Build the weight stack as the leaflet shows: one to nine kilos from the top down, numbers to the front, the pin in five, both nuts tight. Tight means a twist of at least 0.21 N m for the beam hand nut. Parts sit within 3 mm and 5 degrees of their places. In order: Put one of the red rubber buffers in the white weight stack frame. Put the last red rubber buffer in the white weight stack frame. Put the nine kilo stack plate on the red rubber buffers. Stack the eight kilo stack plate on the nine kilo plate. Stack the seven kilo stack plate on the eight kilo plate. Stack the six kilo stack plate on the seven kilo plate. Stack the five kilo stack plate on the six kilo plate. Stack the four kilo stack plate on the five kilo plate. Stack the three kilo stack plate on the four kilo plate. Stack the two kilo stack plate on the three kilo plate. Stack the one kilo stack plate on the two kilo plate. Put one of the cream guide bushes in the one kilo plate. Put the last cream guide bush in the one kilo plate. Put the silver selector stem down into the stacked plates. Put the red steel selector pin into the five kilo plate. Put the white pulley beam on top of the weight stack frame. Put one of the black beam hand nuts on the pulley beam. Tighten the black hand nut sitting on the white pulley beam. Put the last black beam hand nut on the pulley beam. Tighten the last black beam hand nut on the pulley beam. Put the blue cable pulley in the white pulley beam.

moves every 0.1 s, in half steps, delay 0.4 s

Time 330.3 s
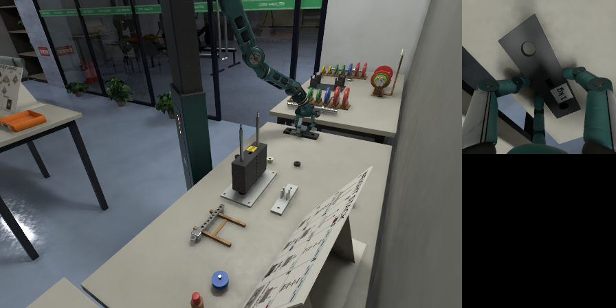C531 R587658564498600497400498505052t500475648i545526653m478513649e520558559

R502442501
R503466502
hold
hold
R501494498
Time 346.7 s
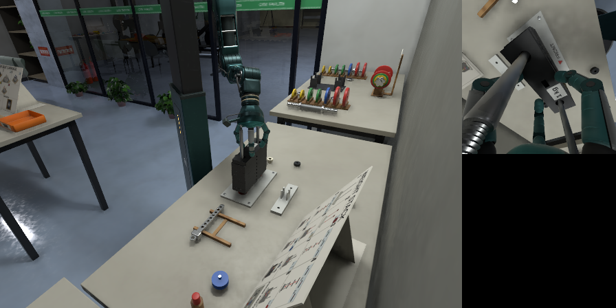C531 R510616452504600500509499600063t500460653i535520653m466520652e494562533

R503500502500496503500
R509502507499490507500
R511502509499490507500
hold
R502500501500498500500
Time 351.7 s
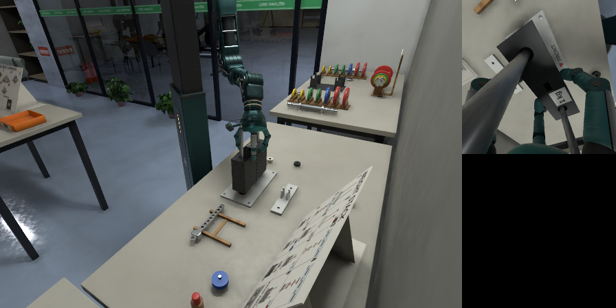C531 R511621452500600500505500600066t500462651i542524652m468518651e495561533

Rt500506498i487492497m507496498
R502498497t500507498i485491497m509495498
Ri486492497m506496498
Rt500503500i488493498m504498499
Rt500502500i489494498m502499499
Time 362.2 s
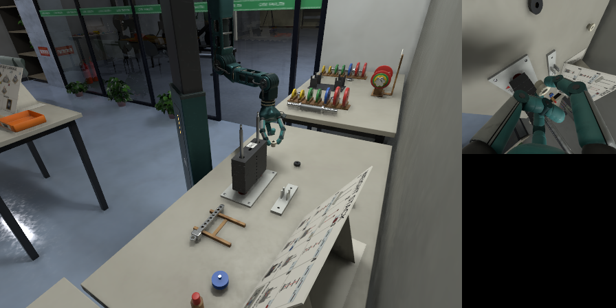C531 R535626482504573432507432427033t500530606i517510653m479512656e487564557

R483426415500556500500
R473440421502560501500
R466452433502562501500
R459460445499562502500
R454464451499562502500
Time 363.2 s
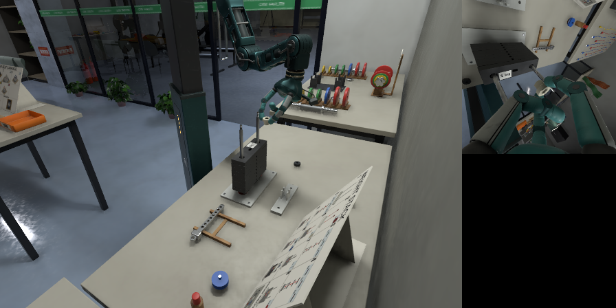C531 R524588448441573465439432460033t500530606i517510653m479512656e513552517

R441486487501542498500
R463512499503524500500
R485528506
R498522506502500501500
R502508501
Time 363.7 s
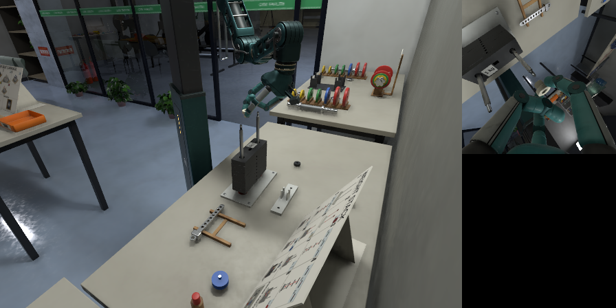C531 R507578440432574499426432499033t500530606i516510653m479512656e511542501

hold
hold
R500512500
R502524501500500503500
R502530501
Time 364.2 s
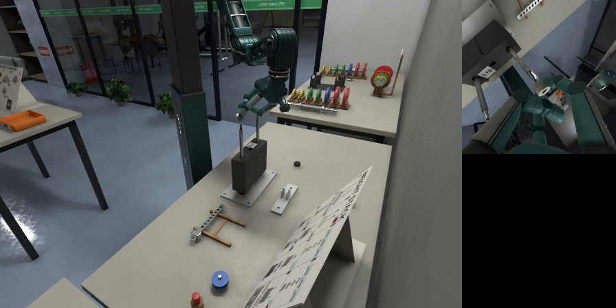C531 R503582440432573505427432503033t500530606i516510653m479512656e508541499

R502530501
R499528502
R499526502
R499516502
hold
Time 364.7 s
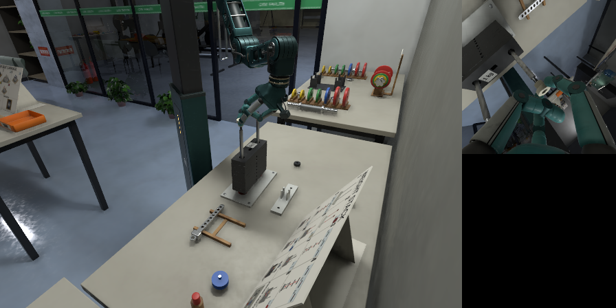C531 R503587440431572505428431503033t500530606i516510653m479512656e508542500

hold
R502534501
R500570500
R499584502
R500584503
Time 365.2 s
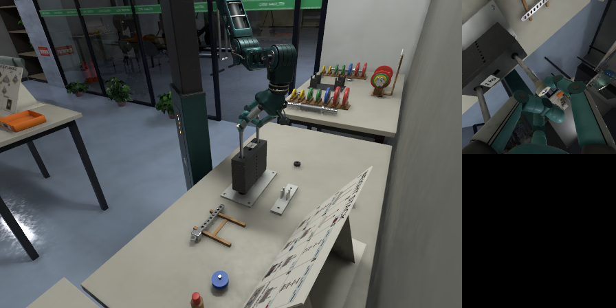C531 R503592440431573505427431503033t500530606i516510653m479512656e508543500

R500570503
R500554503
R500540503
R500530503
R500518503
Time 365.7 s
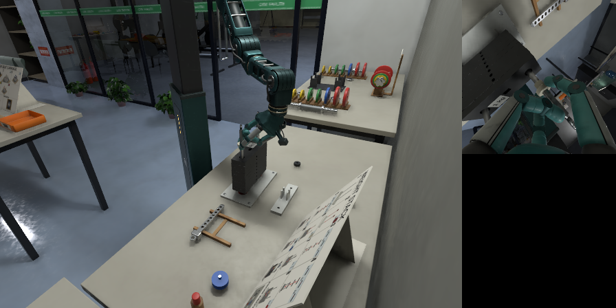C531 R503610441431572505428431503032t500530606i517510653m479512656e509541499

R500506503500500497500
hold
Ri498499499
Ri509505500m494504501
R499502502i508505498m489507500
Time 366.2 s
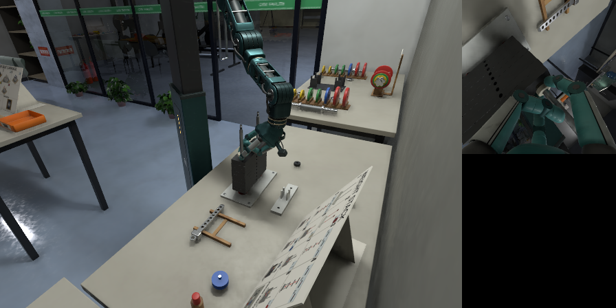C531 R504618441431572505428431503033t500530606i517510653m479512656e510537495

Ri508505498
Ri509505499m491505499
Ri505503500m499500498
Ri502501501m502499498
Rm503498498
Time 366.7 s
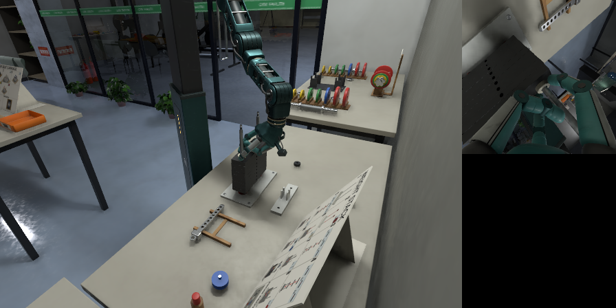C531 R503619441432573505427432503042t500530606i524514652m473516656e510538496

Ri499499501
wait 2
R513480500
R528460499
R554454496
R576456497502498501500
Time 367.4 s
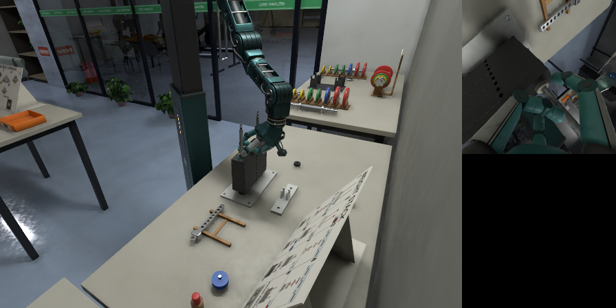C531 R503619441432573505427432503048t500530606i529517653m471517653e510538496

R591452490502486501500
R595448486502472501500
R589448484500456500500
R580452482501444498500
R572456483503438500500
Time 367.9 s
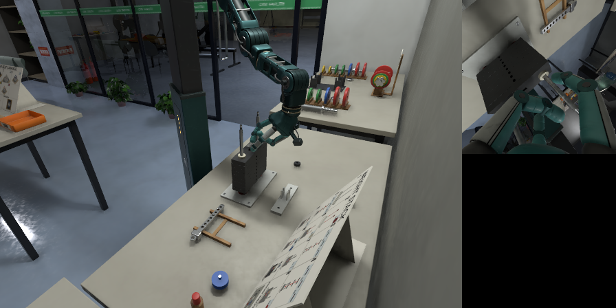C531 R517608440432573503427432502047t500530606i529517653m471516653e515535495

R570454479503438500500
R570454479503438500500
R570454479501438498500
R569454478501438498500
R567454479501438498500
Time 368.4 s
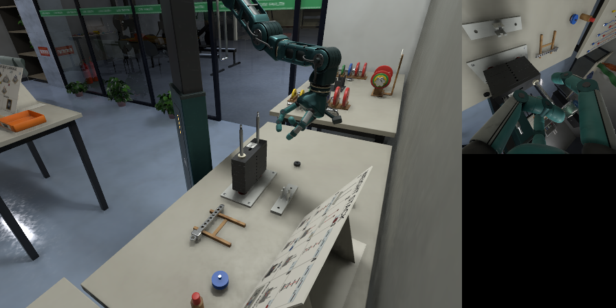C531 R540595434438573472435432467047t500530606i529517653m471516653e527530497

R566454481501438498500
R566454481500438500500
R566454481498436499500
R566456481500436497500
R565456482500438497500
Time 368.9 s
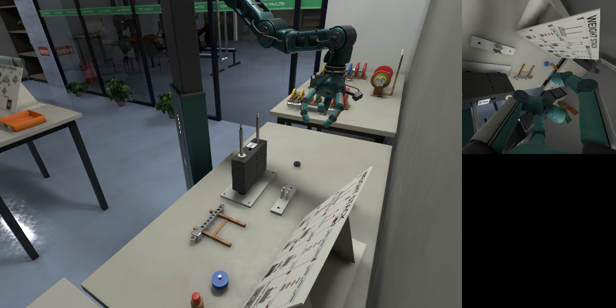C531 R560582427465574443464433435047t500530606i529517653m471516653e532529500

R564454484500438497500
R560456491500442497500
R555458498497446498500
R546466506498458499500
R535476510498470499500
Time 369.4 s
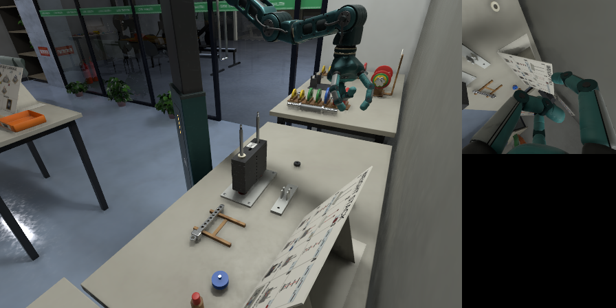C531 R579570422504574433506433426047t500530606i529517653m471516653e536524498

R519488508498484499500
R505498504500494500500
R500500500
hold
R500500500
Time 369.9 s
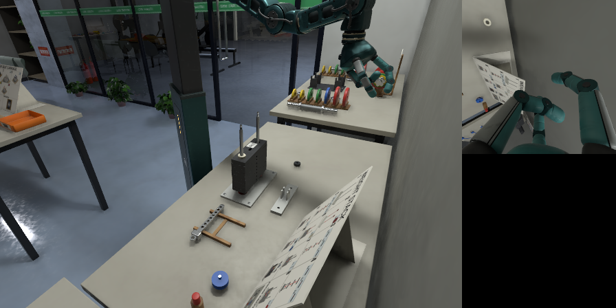C531 R592561422531573439533432435047t500530606i529517653m471516653e538517496

hold
R500504503
R499510502e500512500
R500518500e500520500
R500526500e500528500
R500532500e500534500
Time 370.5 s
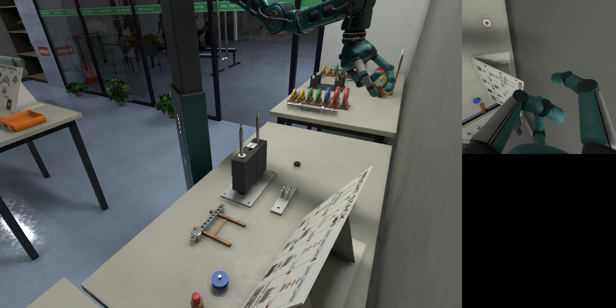C531 R593561422532573440534432435047t500530606i529517653m471516653e538517496

R500540500e500540500
R500546500e500542500
R500550500e499544502
R500548500e500544500
R500544500e500544500
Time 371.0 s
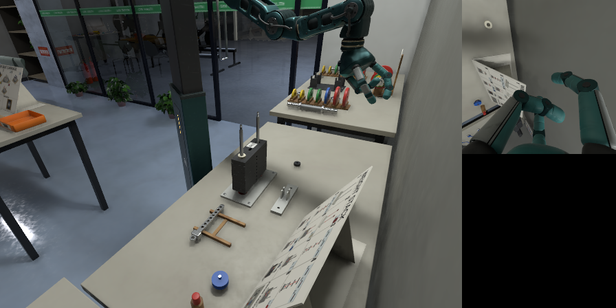C531 R593567422532573440534432435047t500530606i529517653m471516653e538523496

R500542500e500544500
R500542500e500544500
R500542500e500544500
R500542500e500544500
R500544500e500544500
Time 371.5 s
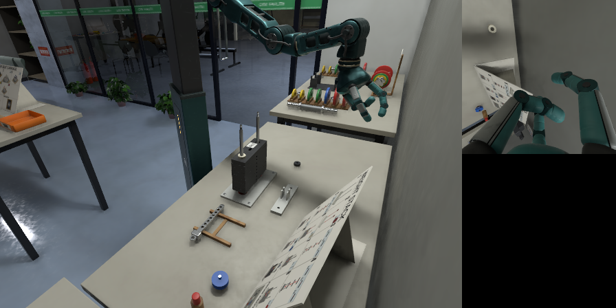C531 R593580422532573440534432435047t500530606i529517653m471516653e538535496

R500544500e500544500
R500544500e500544500
R499544502e500544500
R499542502e500542500
R500540500e500540500
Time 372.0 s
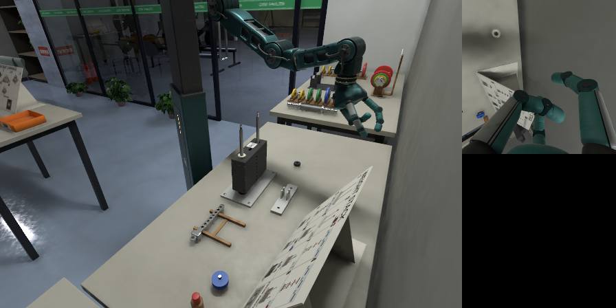C531 R593592422532573440534432435047t500530606i529517653m471516653e538547496

R500540500e500540500
R500540500e500540500
R500540500e500540500
R500540500e500540500
R500538500e500540500
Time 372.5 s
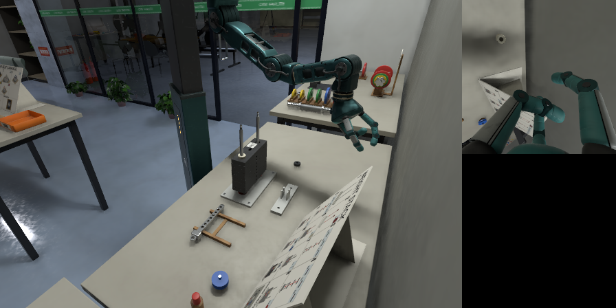C531 R593604422532573440534432435047t500530606i529517653m471516653e538559496

R500540500e500542500
R500540500e500542500
R499542502e500542500
R500540500e500540500
R500542500e500542500
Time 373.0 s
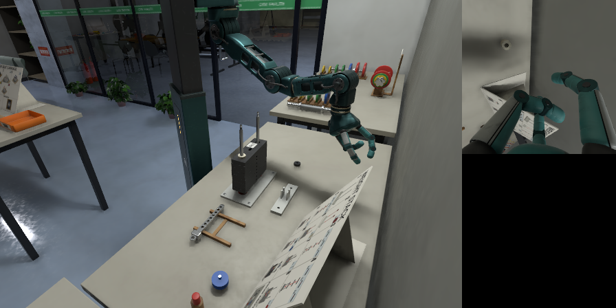C531 R593615422532573440534432435047t500530606i529517653m471516653e538570496

R500540500e500542500
R499540502e500542500
R500540500e500540500
R500540500e500540500
R500538500e500540500
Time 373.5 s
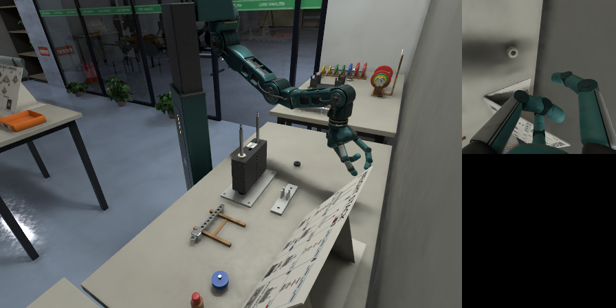C531 R593626422532573440534432435047t500530606i529517653m471516653e538581496

R502536501e500540500
R502530501e501540498
R500522500e501530498
R499514502e500518500
hold
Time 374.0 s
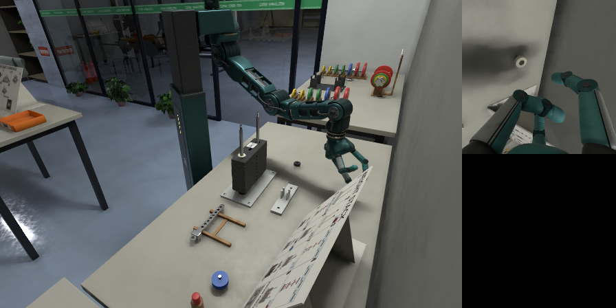C531 R593637422532573440534432435047t500530606i529517653m471516653e538593496

R499504502
hold
R500502500
hold
R500502500
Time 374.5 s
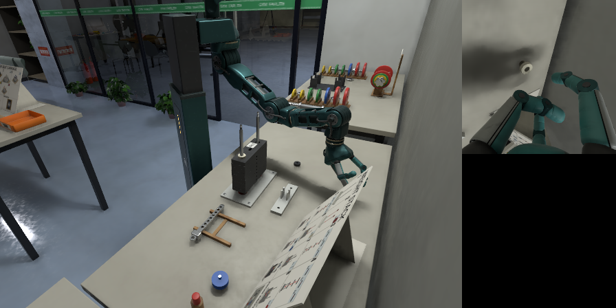C531 R593643422532573440534432435047t500530606i529517653m471516653e538599496

R500522503
R501548506
R501556506
R500552503
R500542500
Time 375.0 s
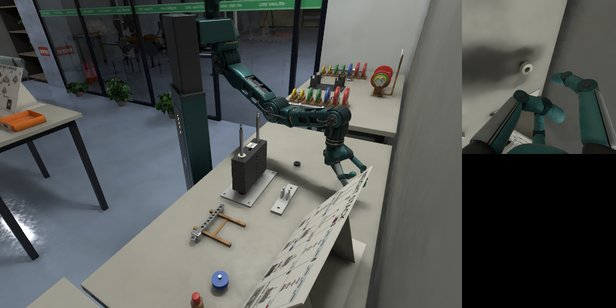C531 R593643422532573440534432435047t500530606i529517653m471516653e538599496

R500532500
R500518500
hold
hold
hold
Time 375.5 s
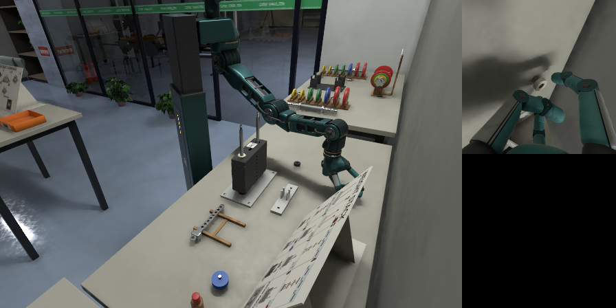C531 R593656423532573440534432435047t500530606i529517653m471516653e538602497

Ri490494500m510494500
hold
Ri489494500m511494500
Ri493496499m507496499
Ri490494498m510494498
Ri487492496m512493496
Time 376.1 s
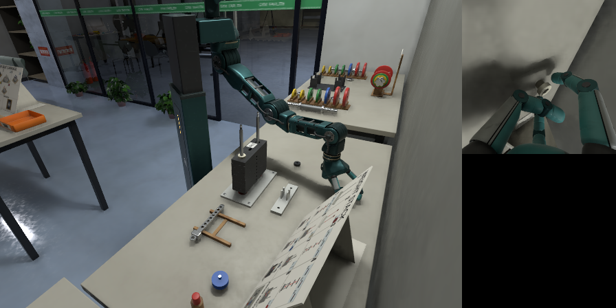C531 R593658423532573440534432435045t500530606i527516653m473516653e538602497

hold
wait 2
R499486502
R500466500
R501448498
R501440498
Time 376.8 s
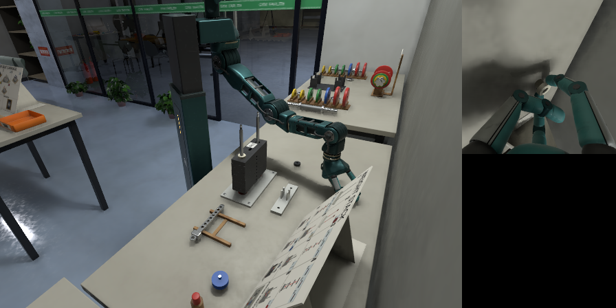C531 R593658423532573440534432435033t500530606i519511655m480511655e538602497

R500448500
R500460500
R500478500
hold
hold
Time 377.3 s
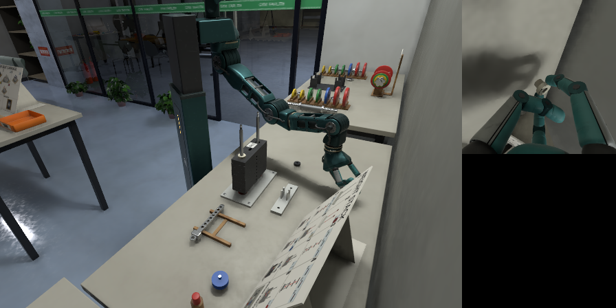C531 R593648423532573440534432435033t500530606i519511655m480511655e538601497

hold
R500498500
R500492500e502492501
R500482500e502484501
R500476500e502476501
R500470500e502468501
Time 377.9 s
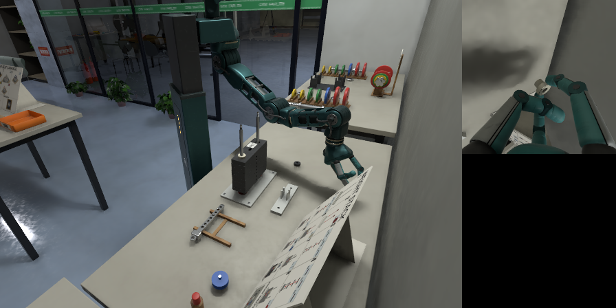C531 R593643423532573440534432435033t500530606i519511655m480511655e538600496

R500460500e502462501
R500454500e502460501
R499454502e502460501
R499454502e502458501
R500458500e502458501
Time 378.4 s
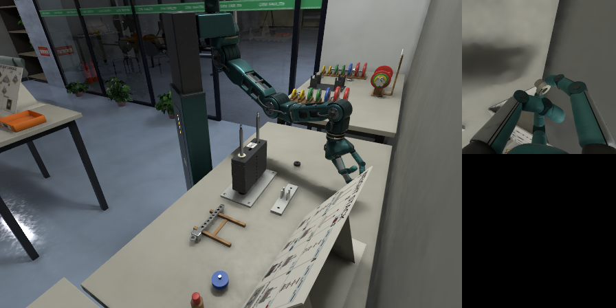C531 R593636423532573440534432435033t500530606i519511655m480511655e538595496

R500460500e502460501
R500460500e502460501
R500462500e502462501
R500464500e502464501
R499464502e502464501
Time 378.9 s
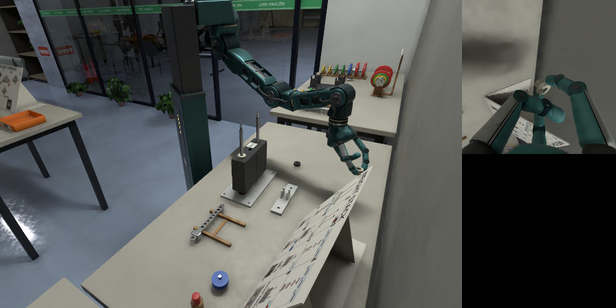C531 R593624423532573440534432435033t500530606i519511655m480511655e539583496

R499462502e500462503
R500460500e502458501
R500460500e502458501
R500456500e502458501
R500458500e502460501
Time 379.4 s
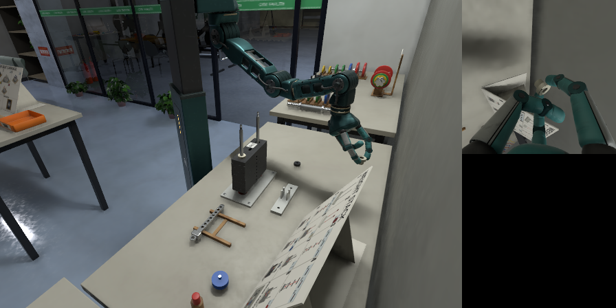C531 R593613423532573440534432435033t500530606i519511655m480511655e539573496

R500460500e502462501
R500462500e502462501
R500464500e502462501
R500464500e502462501
R499464502e500462503
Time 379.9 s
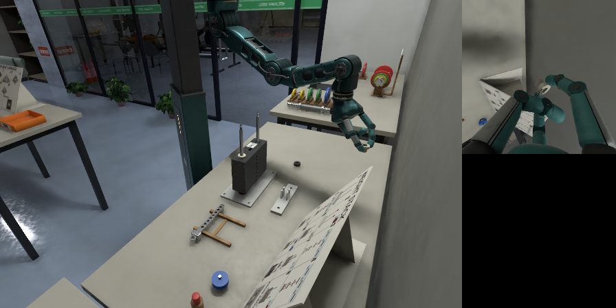C531 R593602423532573440534432435033t500530606i519511655m480511655e539562496

R499458502e502460501
R500458500e502460501
R500460500e502460501
R500458500e502458501
R500458500e502458501
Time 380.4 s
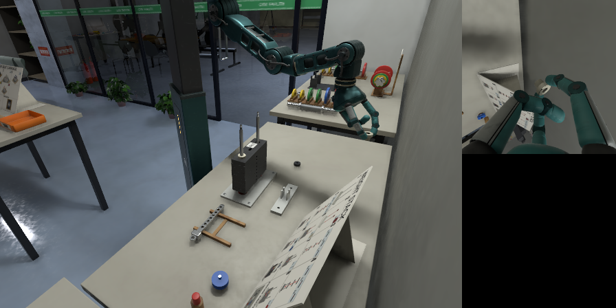C531 R593592423532573440534432435033t500530606i519511655m480511655e539551496

R500460500e502460501
R500462500e502462501
R500464500e502464501
R500464500e502464501
R499464502e502464501
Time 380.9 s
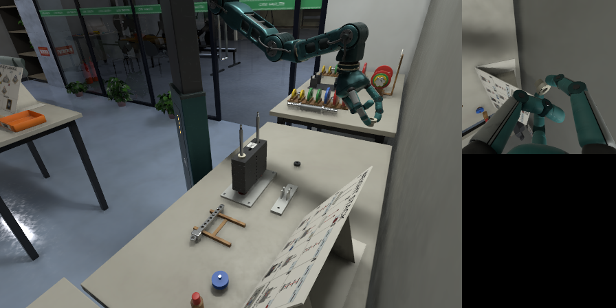C531 R593580423532573440534432435033t500530606i519511655m480511655e539540496

R499468502e500464503
R500476500e500466503
R500484500e502478501
Re502492501
R500496500
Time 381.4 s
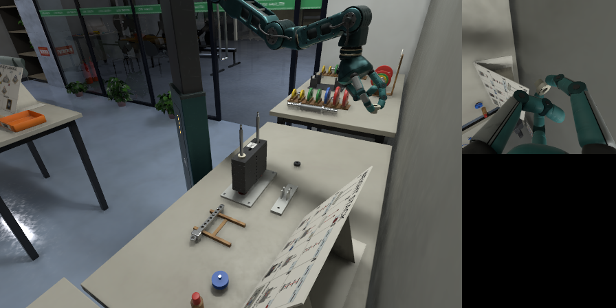C531 R593571423532573440534432435033t500530606i519511655m480511655e539530496

hold
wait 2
B495500505
B484500514
R497498500500502500500 B472499526
R493496499 B460499536
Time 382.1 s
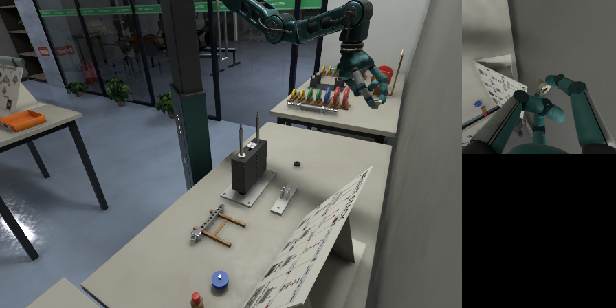C531 R593568423532573440534432435033t500530606i519511655m480511655e538525496

B450498544
B443497551
R497500498500498500500 B439497555
B438497555
R503502500 B439497555
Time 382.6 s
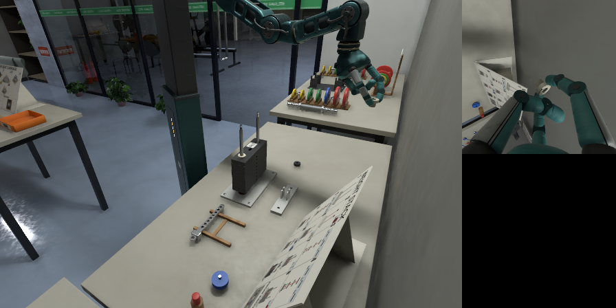C531 R592568428535573442538432437033t500530606i519511655m480511655e532525497

B443497552
B449498545
B459498536
R503500500 B471499526
B483499514
